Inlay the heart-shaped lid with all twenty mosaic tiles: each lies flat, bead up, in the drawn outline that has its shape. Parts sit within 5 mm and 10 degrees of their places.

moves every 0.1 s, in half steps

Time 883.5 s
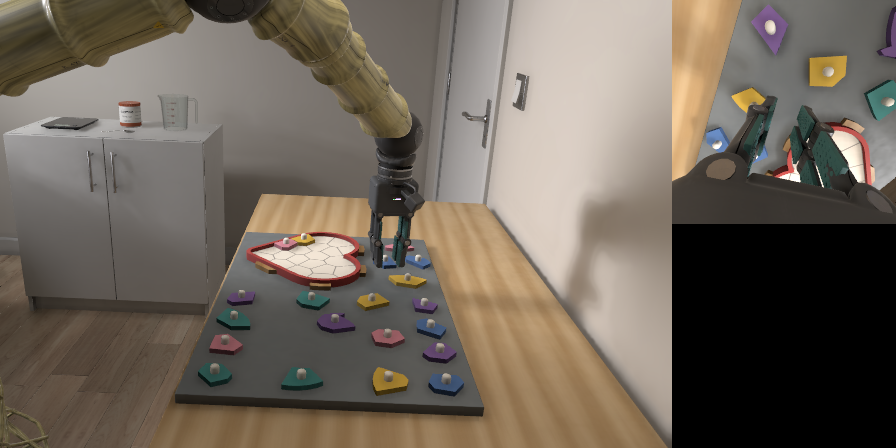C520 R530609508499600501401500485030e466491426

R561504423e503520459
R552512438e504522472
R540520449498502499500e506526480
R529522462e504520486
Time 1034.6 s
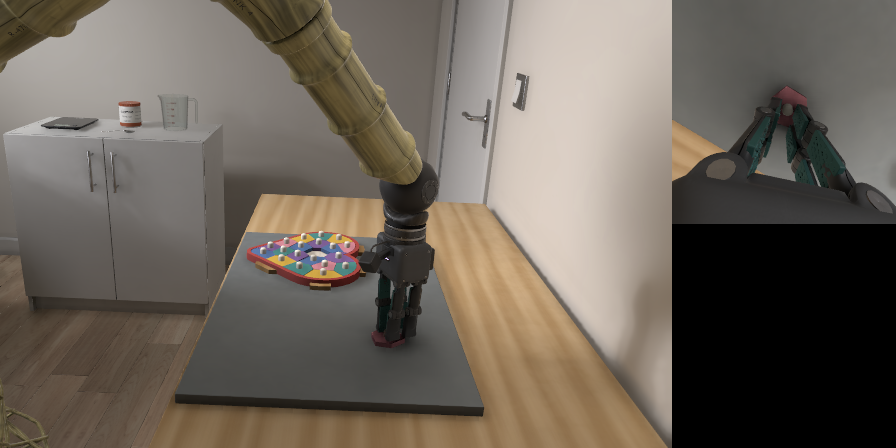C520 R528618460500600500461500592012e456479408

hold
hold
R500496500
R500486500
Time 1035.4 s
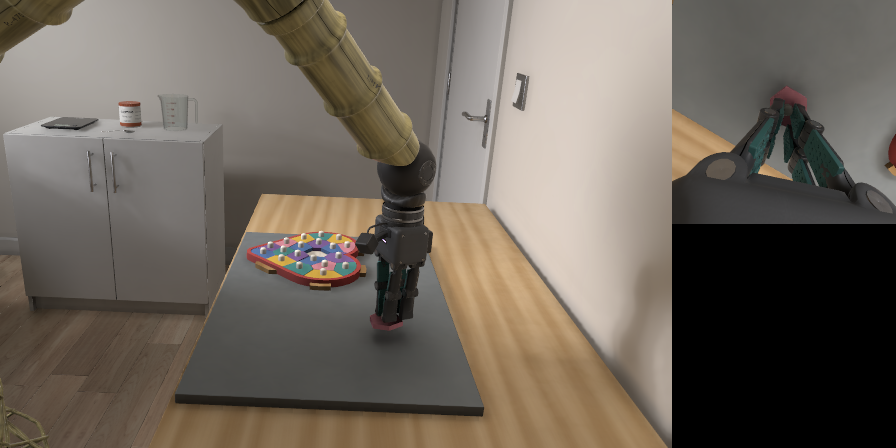C520 R526612464500600500465500594012e454475409

R473480568500518500500e498474548
R465482589500526500500e499470573
R460484603499530502500e497468586
R456490610499532502500e497470598
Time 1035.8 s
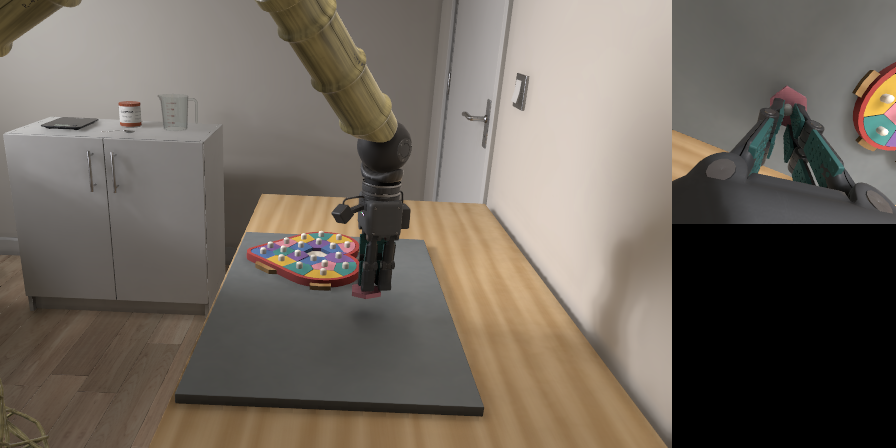C520 R519608485500600499484501599012e454468424

R455496611500532500500e494476598
R457500612500534500500e492480602
R457500612502534501500e489484602
R456500614502532501500e485486602
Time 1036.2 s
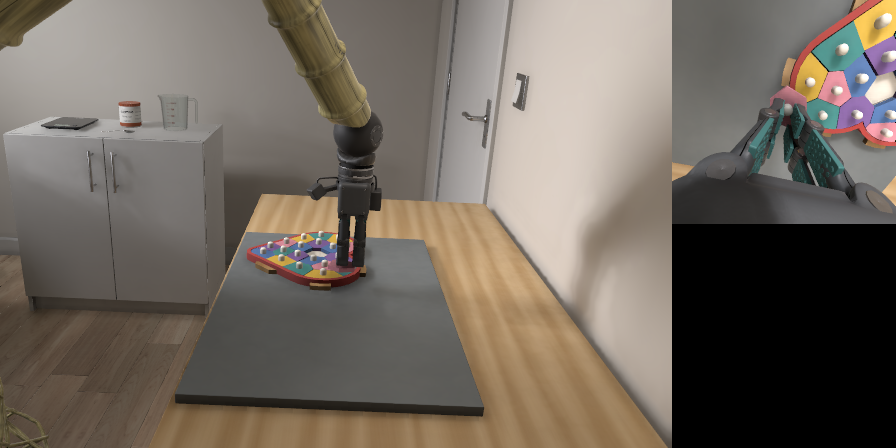C520 R509608510500600500511501599012e452463448

R457502608500530500500e482492598
R462502597501530498500e482496588
R466502587501526498500
R474506571502520501500
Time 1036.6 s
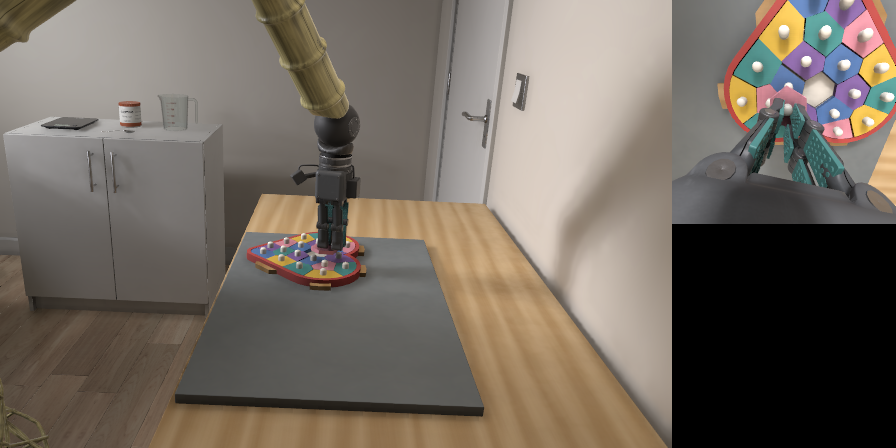C520 R501609531500600499531500595012e448462469

R478510557502516501500
R483512541500512500500
R489510529500510500500
R493508519
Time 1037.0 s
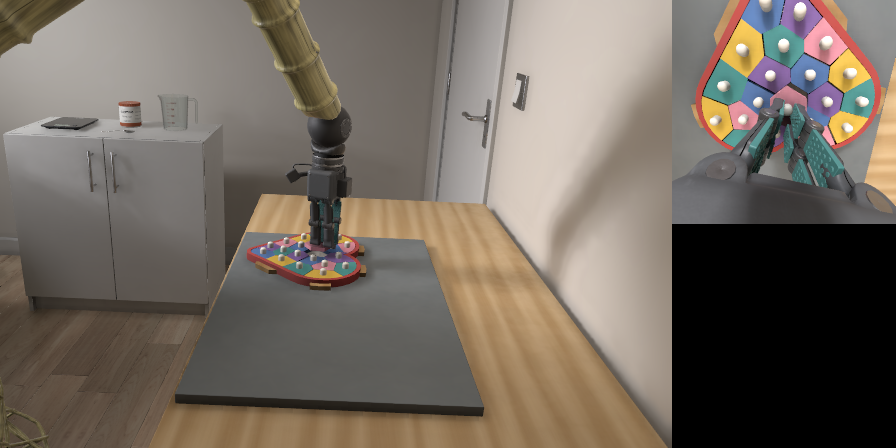C520 R498611539500600499540501592012e446463479

R496508510
R498508503
R500506500500502500500
R500504500
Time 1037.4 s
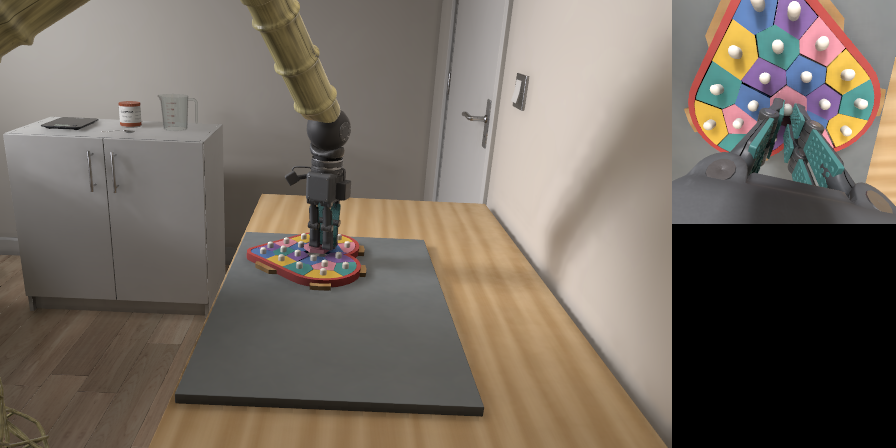C520 R498613540500600500541501591012e446464481

hold
hold
hold
R500502500
R501506498
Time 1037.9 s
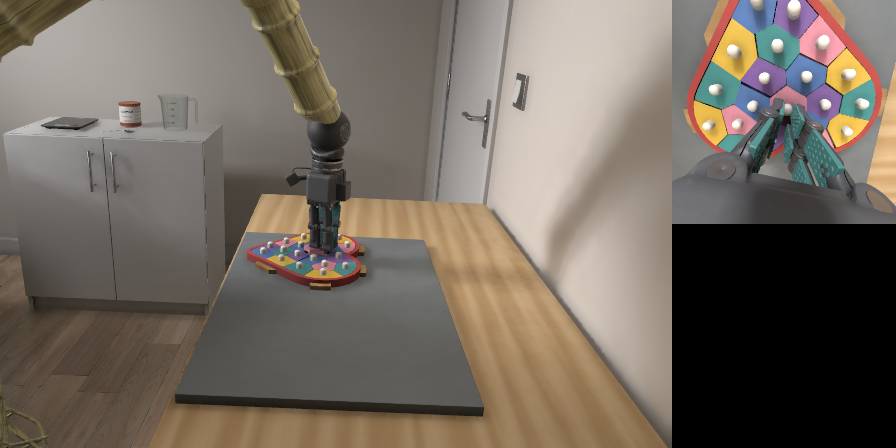C520 R498614540500600500541501591012e446465481

R501508498
R500506500
R499506502
R500506500
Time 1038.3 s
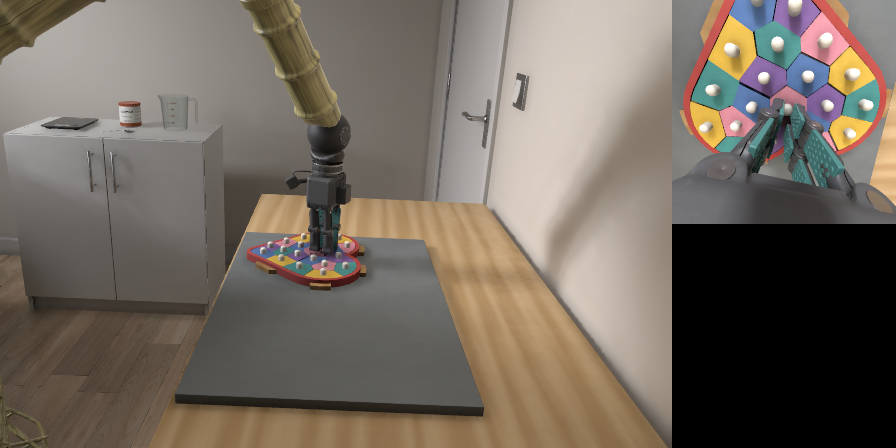C520 R498615540500600499541501591012e447466482

R500504500
hold
hold
R500502500
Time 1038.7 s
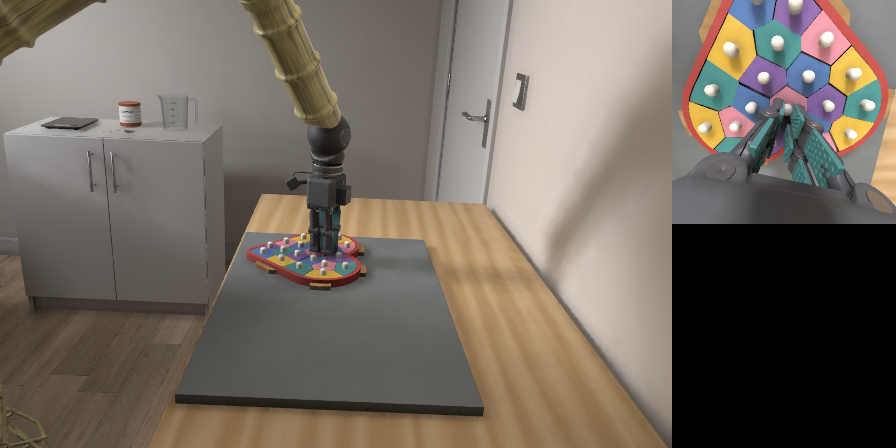C520 R498616540500600500541501591012e447466482

R500506500501500498500
hold
R497502501500500500510
R499502502500500500506
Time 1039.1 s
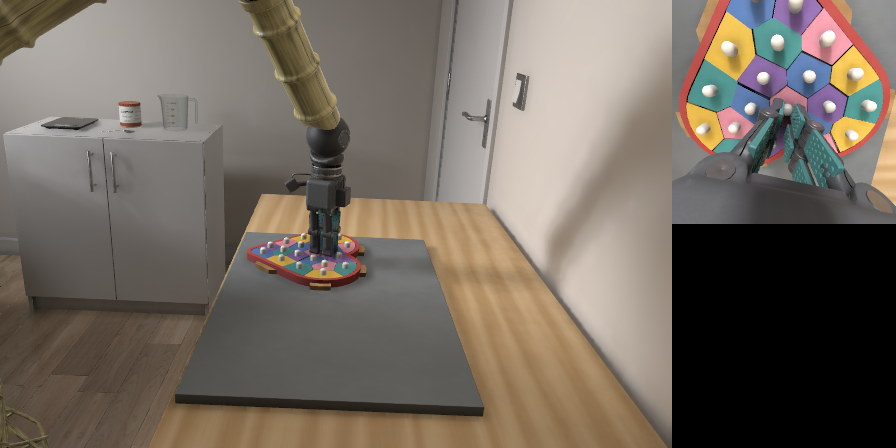C520 R498617540500600500541500591017e447466482

Re504504493
hold
R498496499
R500484500
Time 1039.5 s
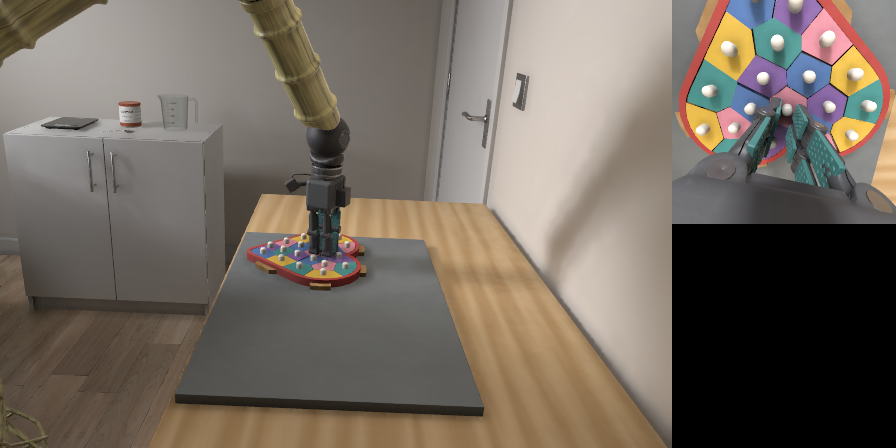C520 R498616540500600500541500591018e447466481

R500470500500500500522
R497454501
R494442501500500500540
R489428502499500502540
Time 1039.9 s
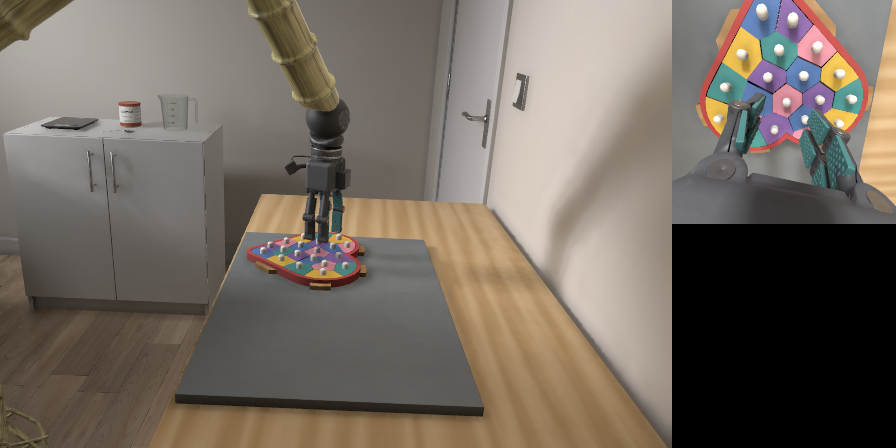C520 R497605540500600500541500591067e444461478

R485418502499500502540e470452473
R478418500500500500535e466450471
R474422500e464452475
R475432503e465458480
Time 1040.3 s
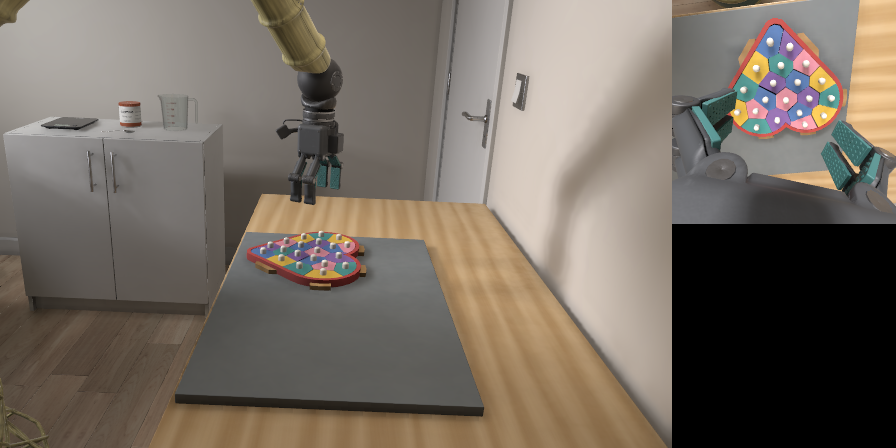C520 R492587540500600501541499591112e436450473

R475442503e470466483
R480458501e477476488
R487470501e484484492
R492482502e492490495
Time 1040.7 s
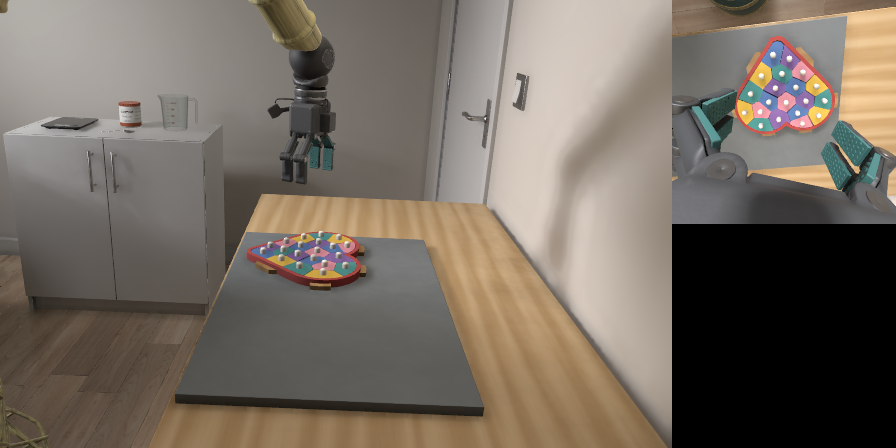C520 R489579541500600500541499591112e430443470

R494490501e497494498
R497496501e498498499
hold
hold
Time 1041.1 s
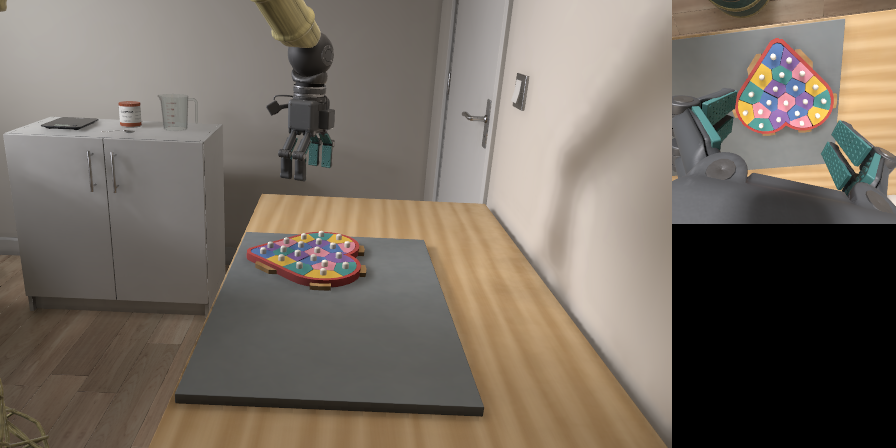C520 R488578541500600500541500591112e430443469

hold
hold
hold
hold
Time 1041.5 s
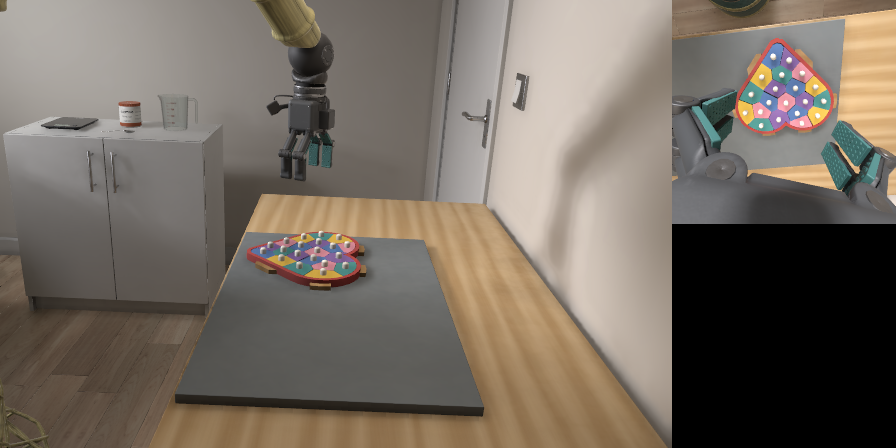C520 R488578541500600500541500591112e430443469

hold
hold
hold
hold
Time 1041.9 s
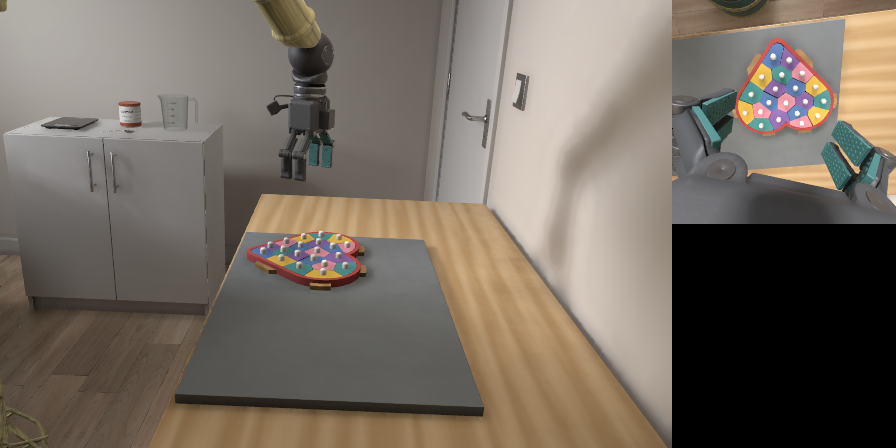C520 R488578541500600500541500591112e430443469

done
